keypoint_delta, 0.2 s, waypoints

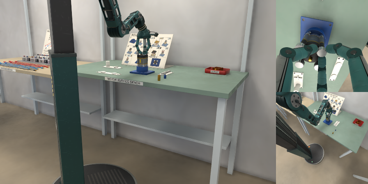R 39 164 1646, 0 100 -1, -78 -1 -62, 21, tips 0 -19 152, 16 9 151, -16 9 152. Base. Camera 1166, 0 26 96, 100 0 0

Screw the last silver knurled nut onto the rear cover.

R501501500488499497511500507t500506498i493496497m508495496
